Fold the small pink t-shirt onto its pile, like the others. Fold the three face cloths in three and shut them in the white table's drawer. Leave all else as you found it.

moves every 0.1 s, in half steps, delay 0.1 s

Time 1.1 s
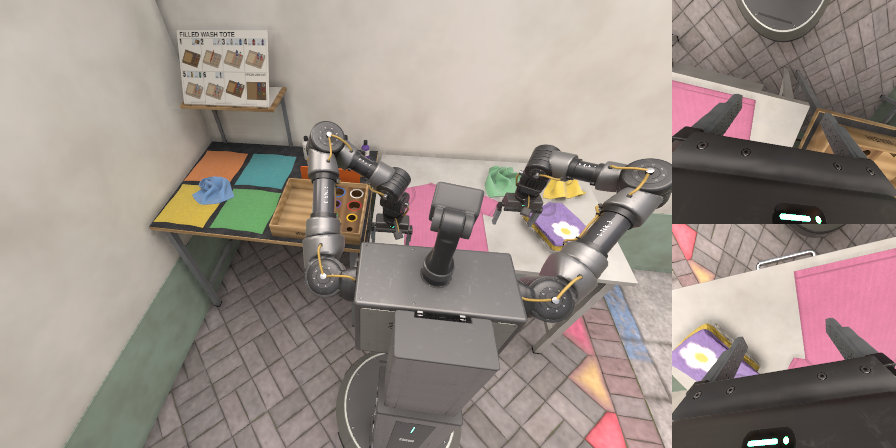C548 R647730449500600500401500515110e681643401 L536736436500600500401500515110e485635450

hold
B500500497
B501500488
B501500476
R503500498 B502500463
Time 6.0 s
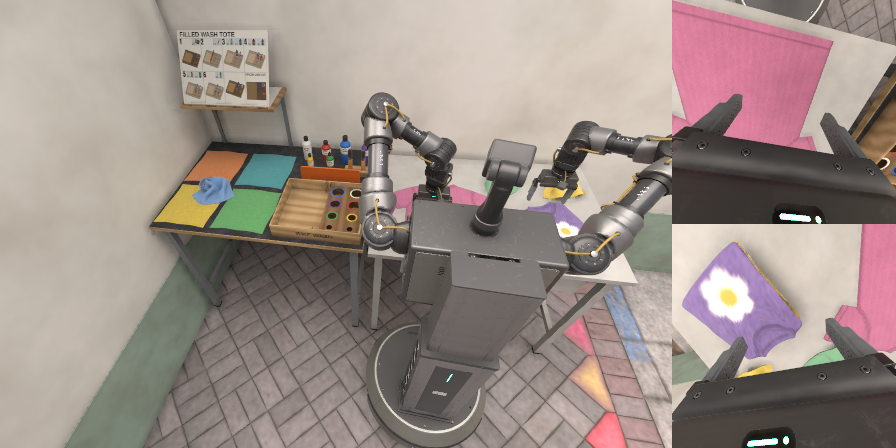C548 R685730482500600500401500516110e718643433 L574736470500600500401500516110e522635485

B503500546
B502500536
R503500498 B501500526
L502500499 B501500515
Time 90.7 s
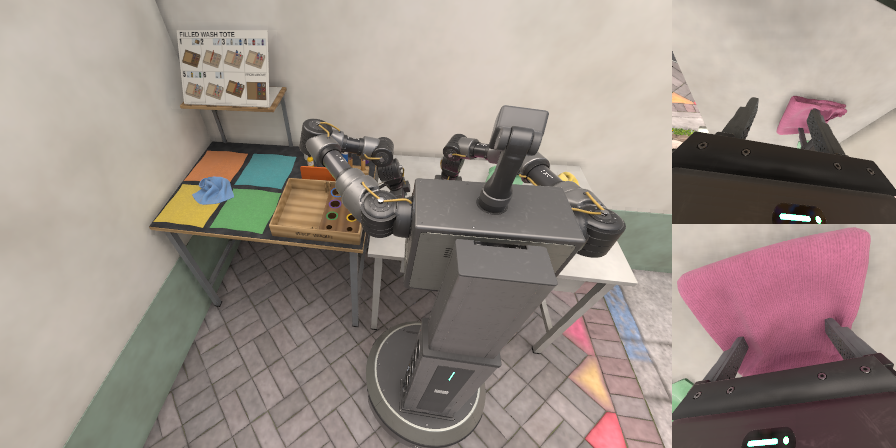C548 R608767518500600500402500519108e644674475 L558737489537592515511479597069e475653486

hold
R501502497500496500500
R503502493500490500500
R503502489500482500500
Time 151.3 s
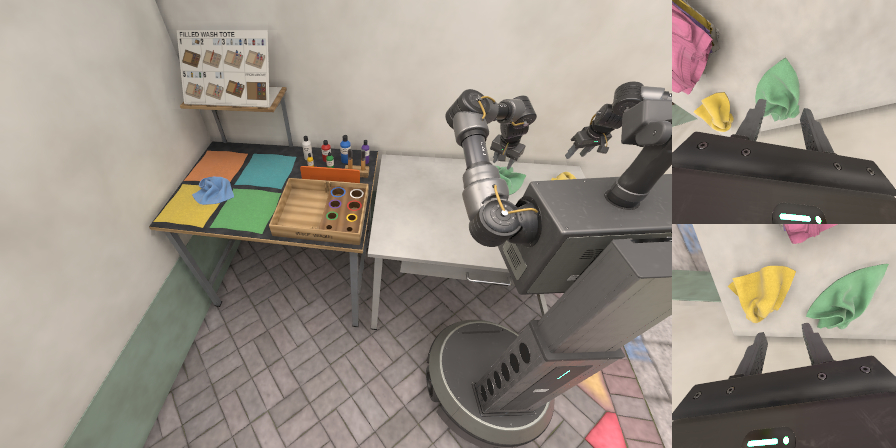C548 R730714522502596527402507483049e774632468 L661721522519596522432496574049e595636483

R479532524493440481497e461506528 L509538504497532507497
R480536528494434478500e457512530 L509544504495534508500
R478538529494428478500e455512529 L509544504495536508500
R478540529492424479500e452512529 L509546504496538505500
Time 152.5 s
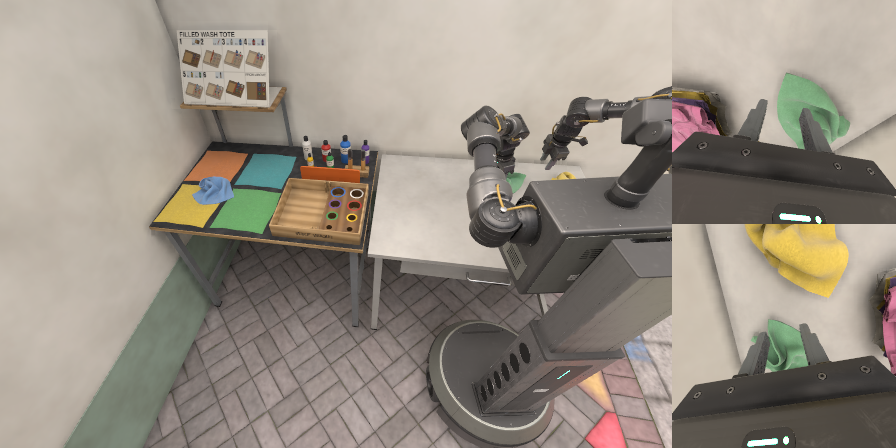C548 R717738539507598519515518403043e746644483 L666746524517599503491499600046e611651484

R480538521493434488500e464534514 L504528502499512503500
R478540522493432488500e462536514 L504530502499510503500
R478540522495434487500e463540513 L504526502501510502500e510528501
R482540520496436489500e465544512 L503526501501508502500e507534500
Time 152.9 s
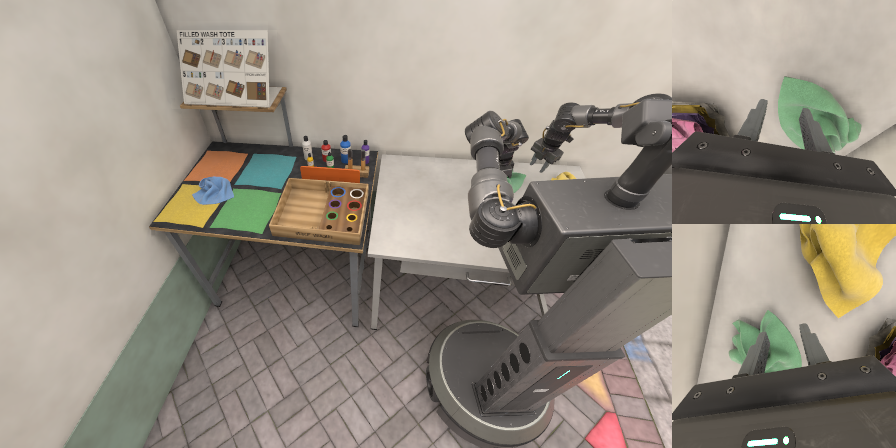C548 R713746544507598517559510420043e738651486 L667752525515599501499499600046e615656484

R482536520494440490500e470544509 L503524501501508502500e511530498
R484532516495448491500e468538510 L503522501499506503500e515524498
R487526513496458493500e474534506 L503516501499506503500e515518498
R491518508500470496500 L501510502
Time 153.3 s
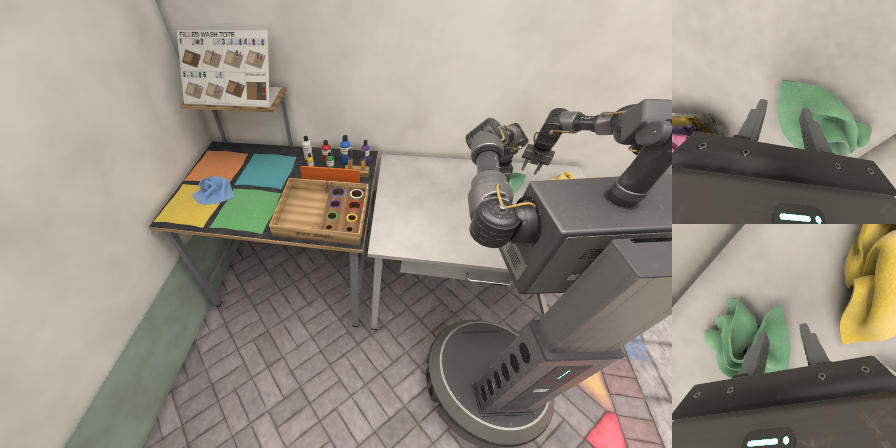C548 R710754548507599516587502450043e732660488 L668757525514599500504499600046e618662483

R494512506500480496500 L500506500
R498504504499490498500 L500502500
hold
hold
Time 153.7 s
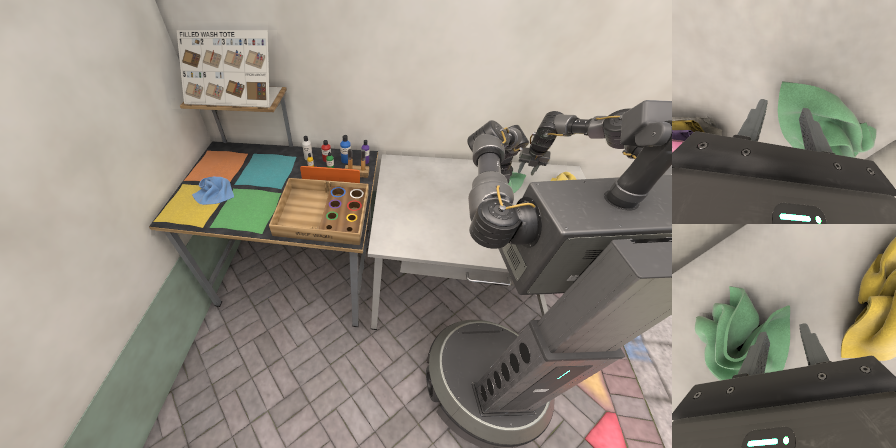C548 R708756549507599516592500462043e730661488 L668758525514599500505499600046e618663483

hold
R499506498501502502500 L500504500502502499500
R497510499501506502500 L498508501
R497518499502510503500 L499516503504500500500
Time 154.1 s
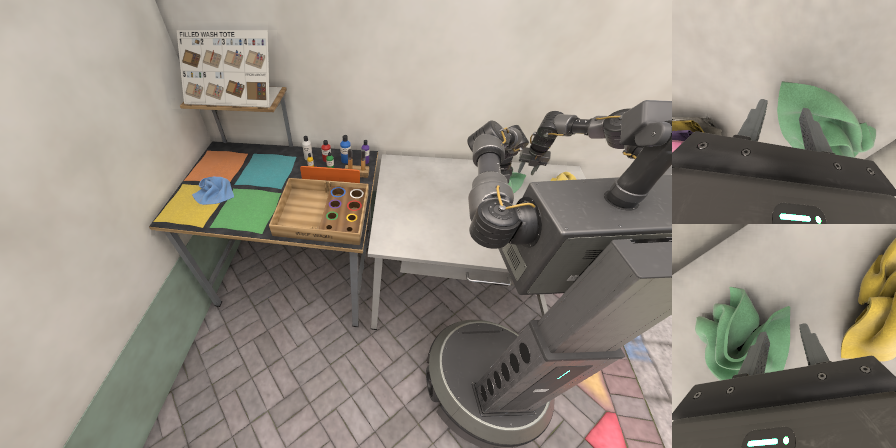C548 R708756549506599516592501461043e730662488 L668759525514599501506498600046e618663483

R497524499501514506500 L498522504
R499528498502516508500 L499526503504498500500
R497530499502516508500 L499524503504500500500
R497528499501512506500 L499522503504500500500e497524499
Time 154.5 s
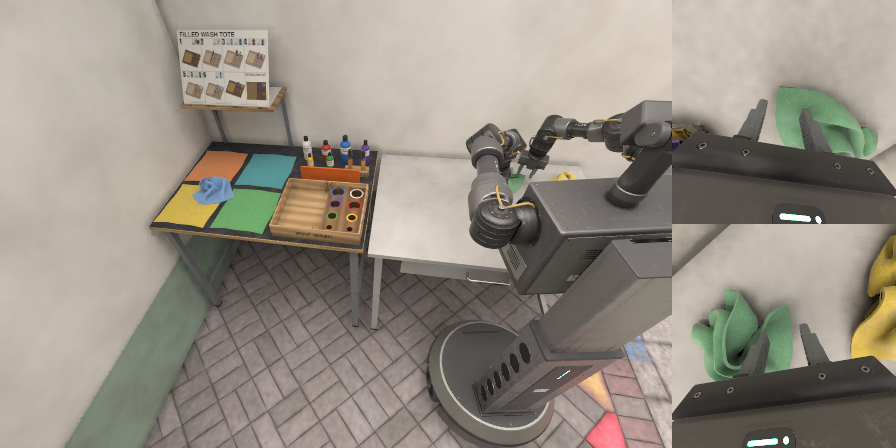C548 R708762549504598517587505451043e732667488 L668763526514599504505495600046e617666483

R497524499500508504500 L499520503e498524497
R498518501501504502500 L500516500503500501500e501516497
R500518500 L500512500e501512497
R500514500 L500508500
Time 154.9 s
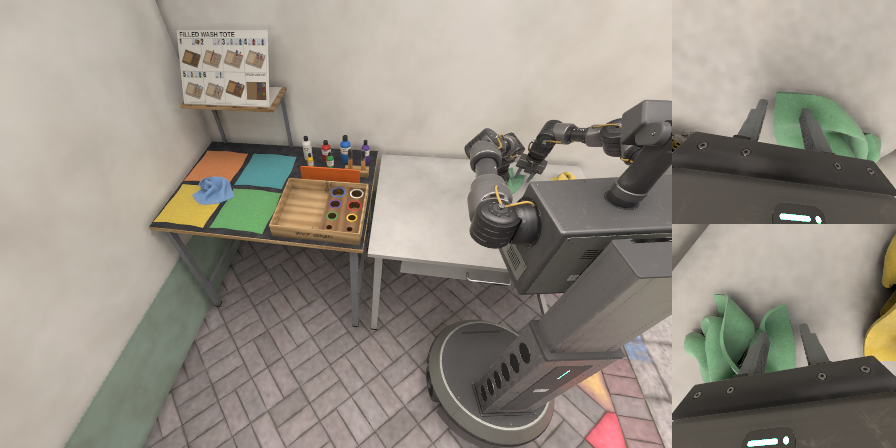C548 R708766549502598517584507447043e731670487 L668767526514599506506493600046e618670483

R499514498 L499510498
R498508501 L500506500
R499506498 L500504500500500500497
R499504498
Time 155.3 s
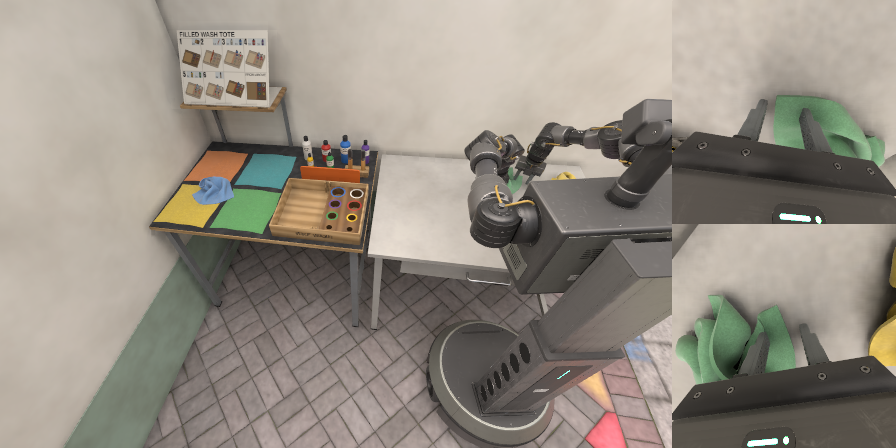C548 R708768549502598517584508447043e731672487 L667769526514599506506493600046e618671483

hold
hold
L500502500
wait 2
R498504501500500500495 L499502503500500500495
R495504503500500500488 L500502504500500500489
R493504504 L501502509
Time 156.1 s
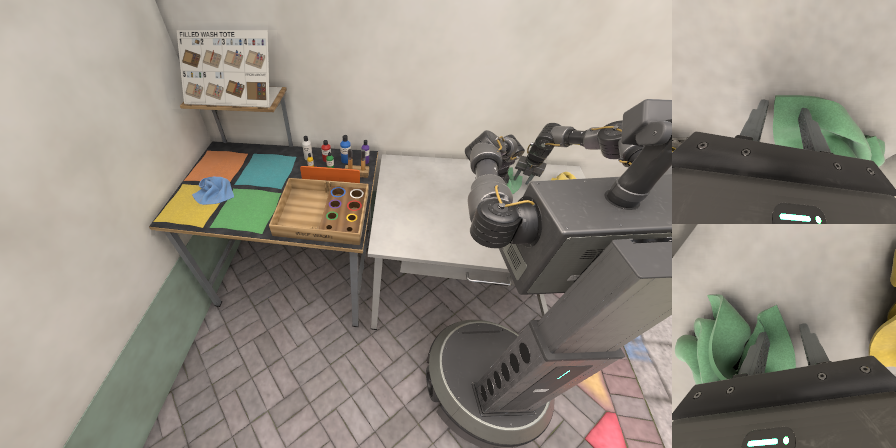C548 R708769549502598518584508447038e730672487 L667769526514599506506493600042e618672483

R495504503499500498494 L501502509499500498490
R495502503 L500502507
R495504503497500499494 L501504506500500500495
R493504504 L501502506
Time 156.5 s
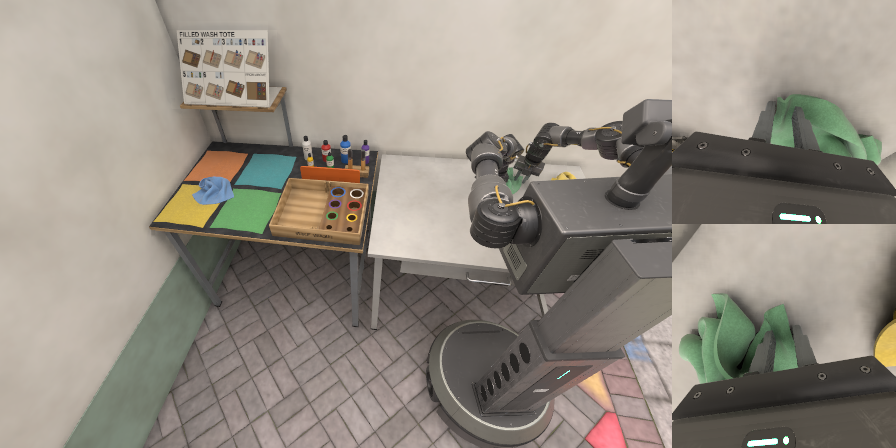C548 R706768550502598518584508447020e728672487 L667769528514599506506493600020e619672482

R495504503500500500494 L501502506500500500494
R495504503 L501504509
R495504503500500500495 L500504507498500501495
R493504504 L500502507
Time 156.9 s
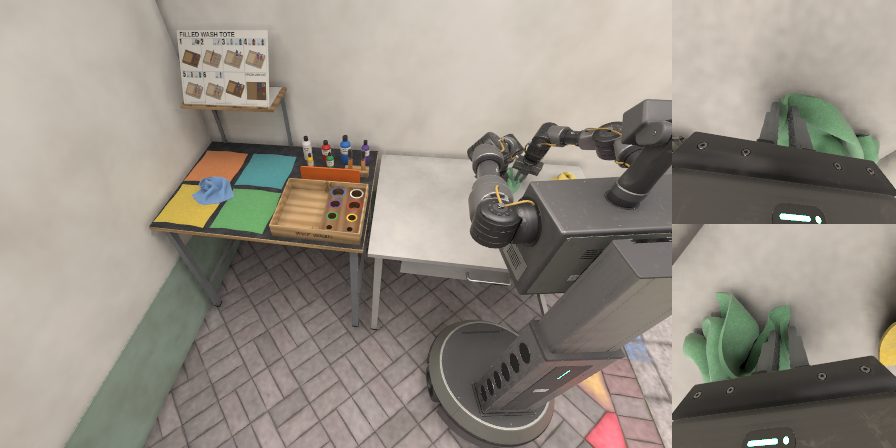C548 R705768550502598518584508447007e726673487 L668769529514599506506493600009e621673482

L500504507
R497506502
hold
hold
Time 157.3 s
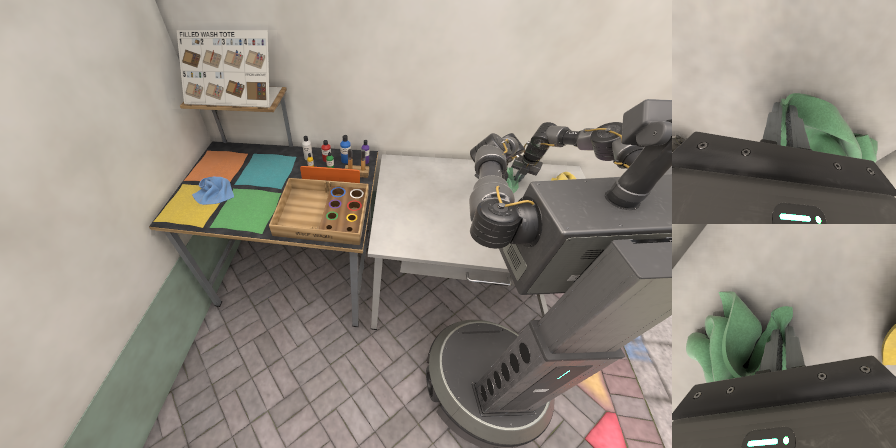C548 R704768551502598518584508447007e725673487 L668768530514599506506493600008e622673481

R500504500499500498495
hold
hold
R500506500498500501500
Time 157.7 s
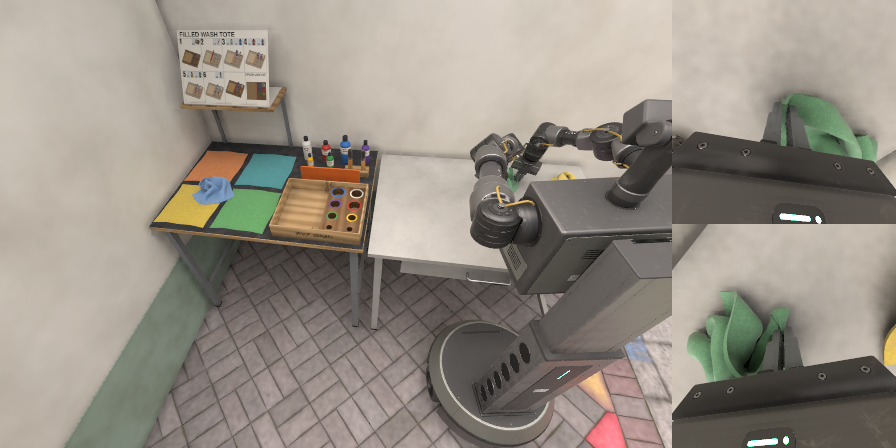C548 R704768551503598518584507447004e725673487 L668768530514599506506493600008e622673481

hold
hold
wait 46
R502498499500502500500 L498496501
R501490497500504500500 L497488499
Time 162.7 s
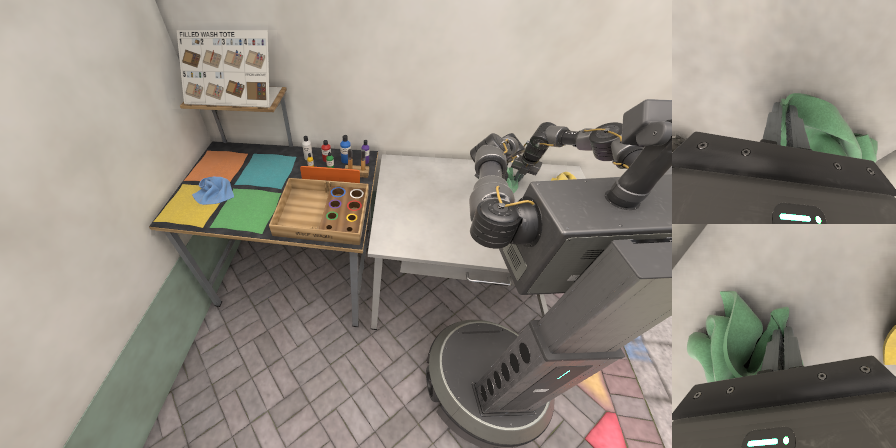C548 R704768551502598518584508447004e725673487 L668768530514599506506493600008e622673481

R497478495498506501500 L495478499500500500495
R495468491498510501500 L492470495
R494464490501512502500 L487466494
R491466489502516503500 L483466494501500497500
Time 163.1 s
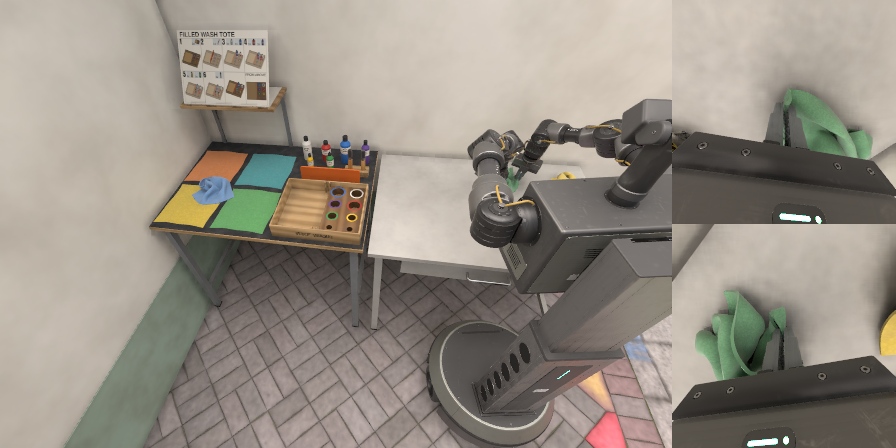C548 R703763550503598517581508442004e728668488 L666764530514599506506493600004e618668483

R485464486500520507500 L477464493501500497500
R481462484500524507500 L467462492
R476462479500528507500 L461462489502500499500
R474460476501530509500 L456460489502500496500e432458508
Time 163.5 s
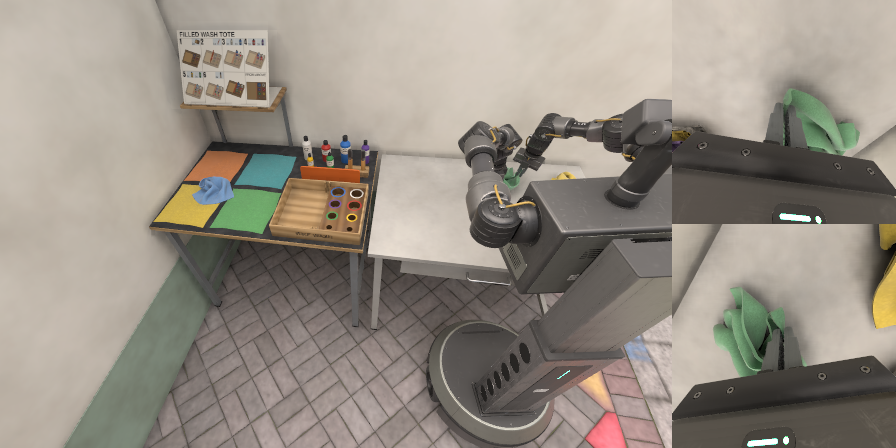C548 R700756547501598518571512431004e732664488 L661756528515599507506492600004e606661486

R473458474500532512500 L452458489502502496500
R472458473500534512500 L449456489502502496500
R469458472500534512500 L451456488
R468456470499532510500 L451456488502500496500
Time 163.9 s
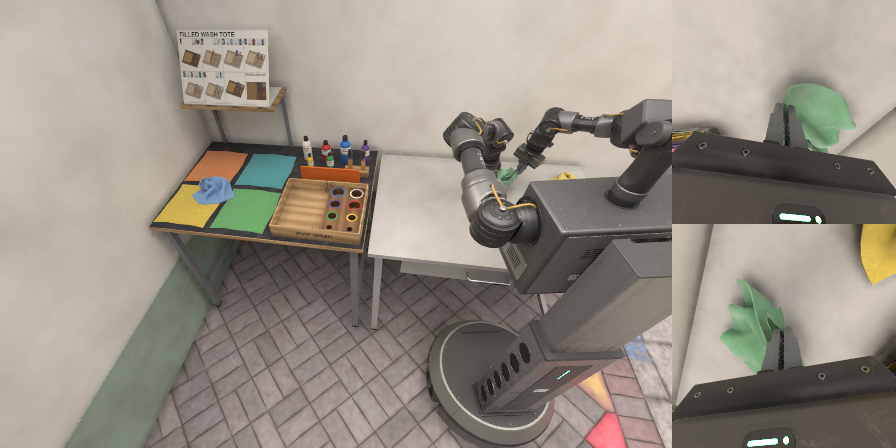C548 R694747541498598518552517416004e737660487 L651747526517598509506490599004e591652486

R470456469499530510500 L452456487503502498500
R472456468499528510500 L454454486503502498500
R470454465499524510500e507460496 L457454483503502498500
R469454463499524510500e501444495 L459454482
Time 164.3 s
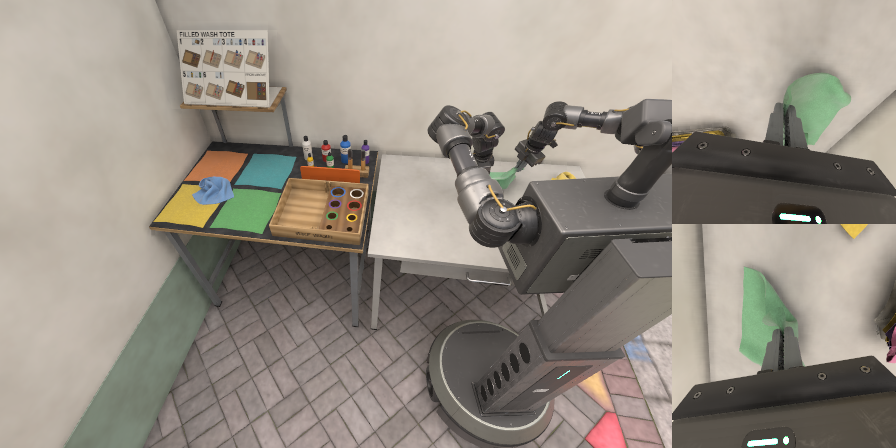C548 R688738535494598519532520408004e739654486 L641738523519597512507487599004e578645484

R467452457498524508500e500444493 L457452479503502498500
R464450452498524508500e505458492 L456448477503502498500
R464446447501522509500e499452491 L455446476505504497500
R465446446501522509500e498450489 L457448475503504498500
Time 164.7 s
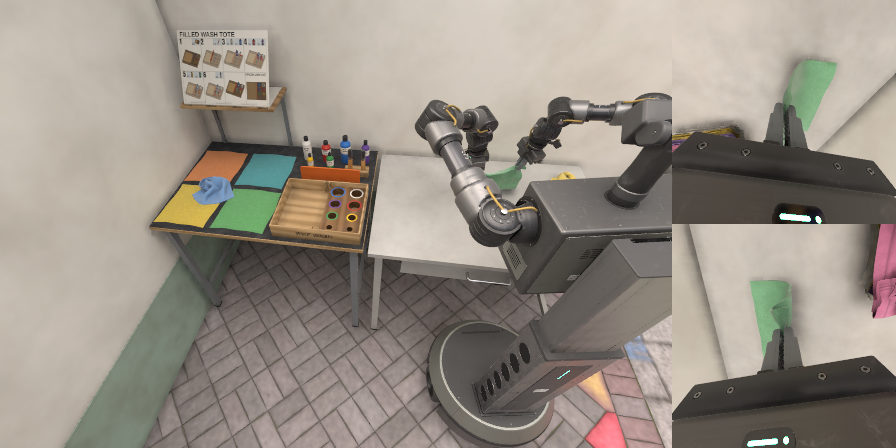C548 R681728526491598520515521403004e739644485 L632727519521597514508484598004e566638479

R465448446499522510500e496450489 L457450475503504498500
R465448446499520510500e490446487 L460448475503504498500
R466452448500518507500e490450487 L462450476503504498500
R469454448500518507500 L467452476504504500500
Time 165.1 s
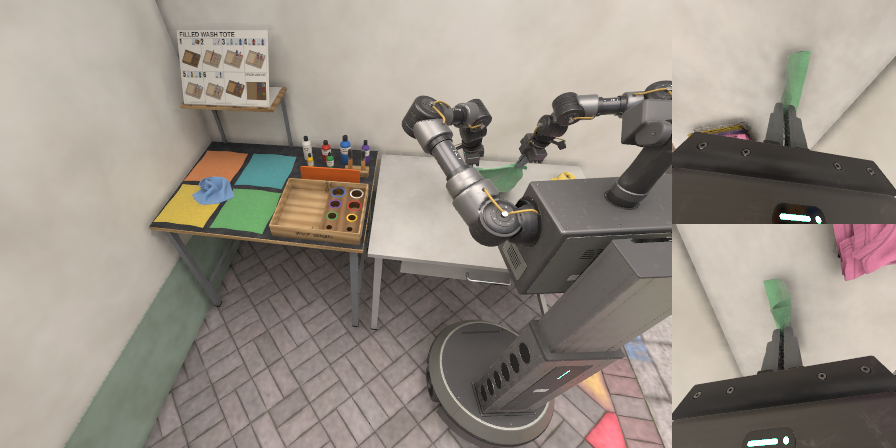C548 R674717514488597522500522403004e738633482 L624717513523596516510481598004e555631473

R475458454500516507500 L472458477
R481460460499512505500e494462485 L476462479501504502500e476470475
R485464463499510505500e491452482 L480466482e478472476
R486466464499510505500e494458482 L484468481500504500500
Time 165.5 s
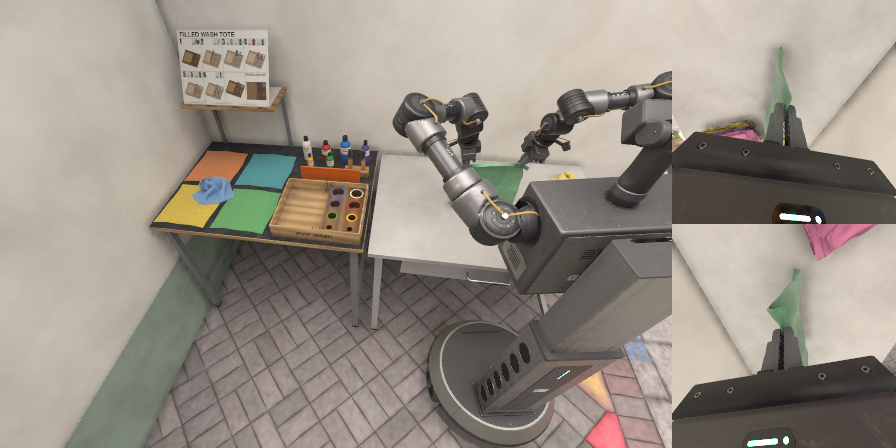C548 R669708505486596523489522403004e736625479 L618708509523596517512479597004e549625467

R486468464499508505500e499472487 L484468481
R487470466499506505500e498478489 L485468483501504502500
R489472469499506505500 L486472485
R494476474498506504500 L490476487
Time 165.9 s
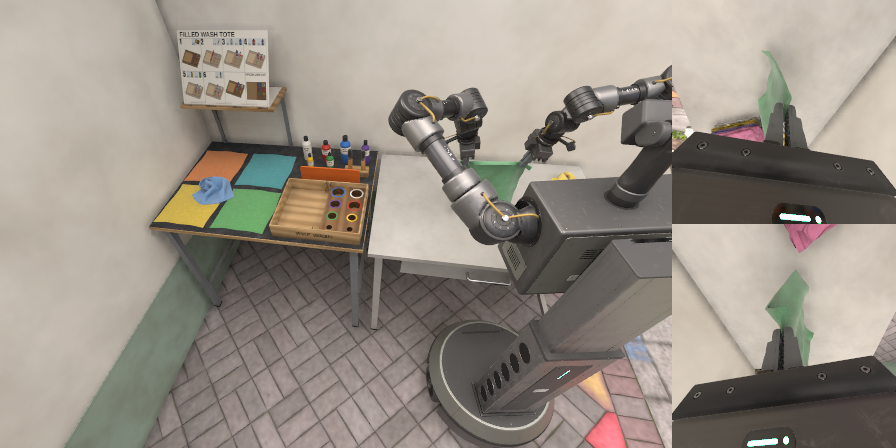C548 R666702498484596524483521404004e736619477 L615701505523596517515479597004e545622463

R495484480 L494484490500502500500
R496488486500504500500 L494488494
L496494498
hold
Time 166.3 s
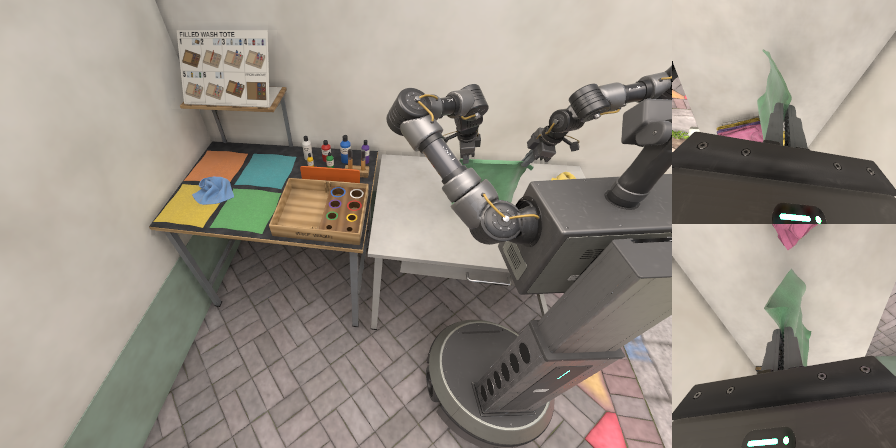C548 R664698494483596524480520404004e735617476 L613698503524596517515479597004e544620461

hold
hold
hold
hold
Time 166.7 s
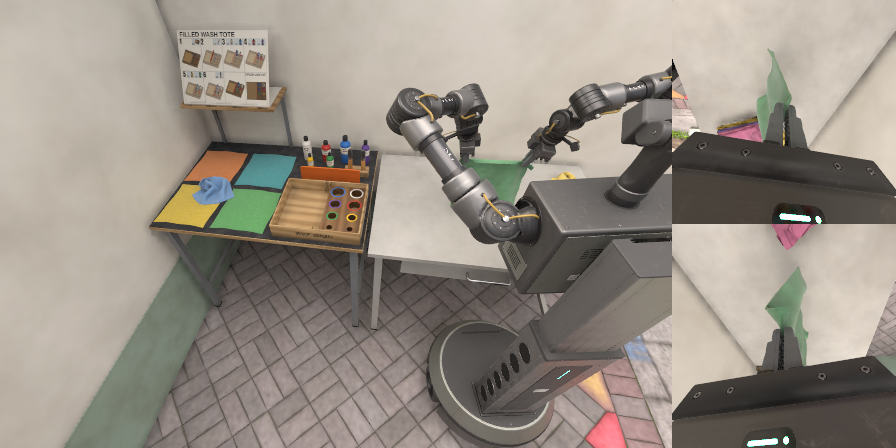C548 R664698494483596524480520404004e735617476 L614698503524596517515479597004e544620461

hold
hold
hold
hold
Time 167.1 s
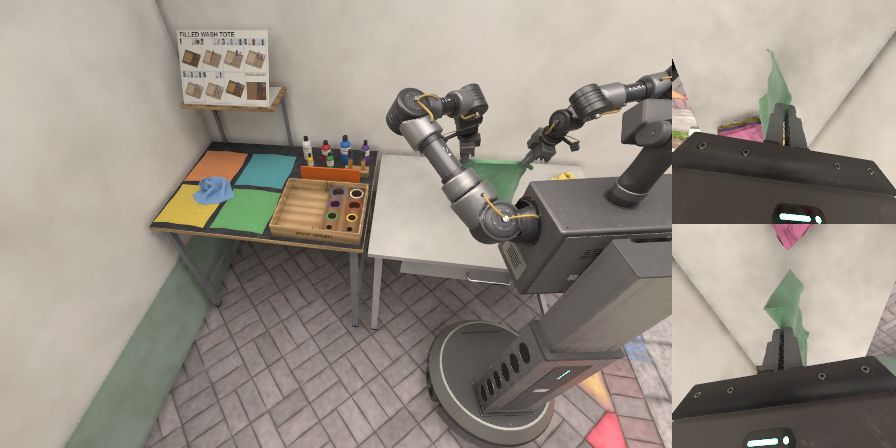C548 R664698494483596524480520404004e735617476 L614698503524596517515479597004e544620461

hold
hold
hold
hold
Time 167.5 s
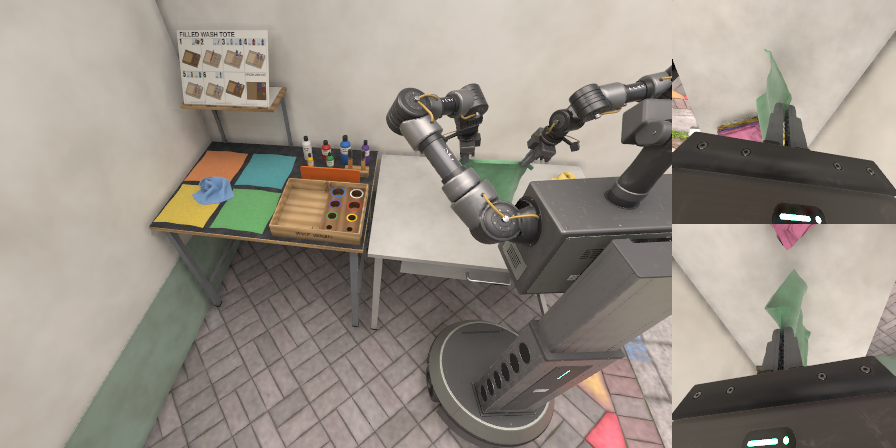C548 R664698494483596524480520404004e735617476 L614698503524596517515479597004e544620461

hold
hold
hold
hold
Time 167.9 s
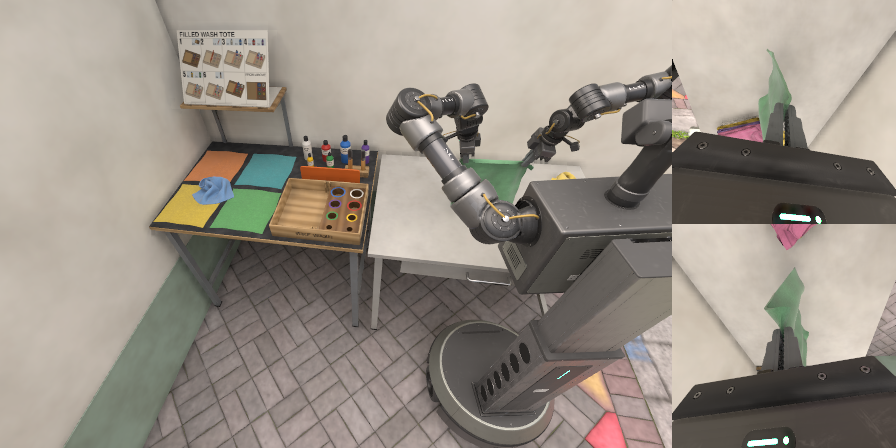C548 R664698494483596524480520404004e735617476 L614698503524596517515479597004e544620461

hold
hold
hold
hold
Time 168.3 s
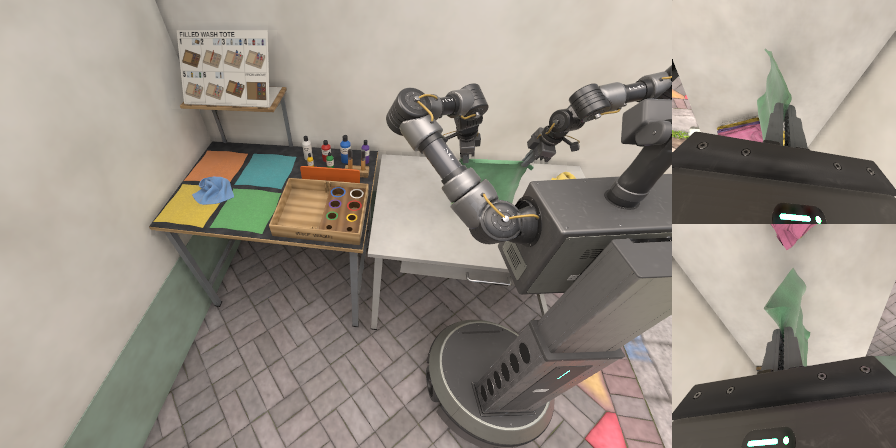C548 R664698494483596524480520404004e735617476 L614698503524596517515479597004e544620461

hold
hold
hold
hold
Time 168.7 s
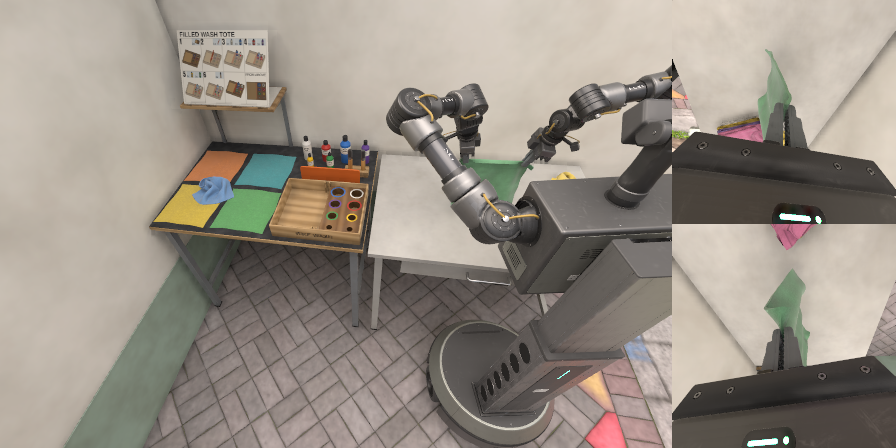C548 R664698494483596524480520404004e735617476 L614698503524596517515479597004e544620461

hold
hold
hold
hold
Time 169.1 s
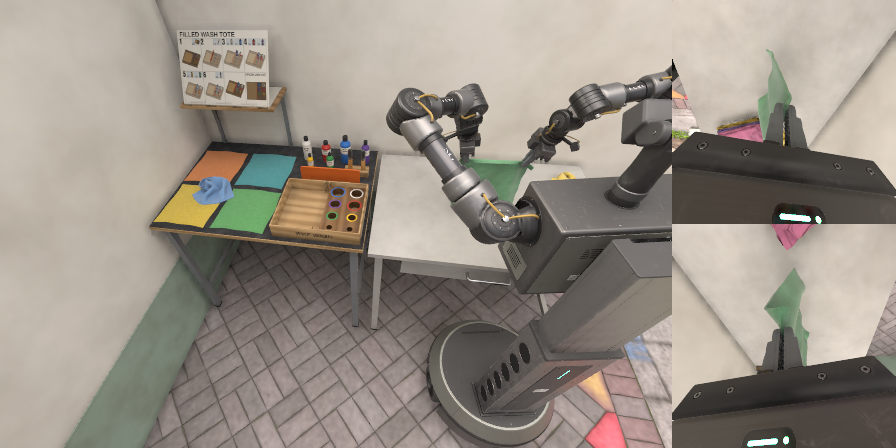C548 R664698494483596524480520404004e735617476 L614698503524596517515479597004e544620461

hold
hold
R502502508 L500502507
R503504517 L502504515
R506508529 L506508529
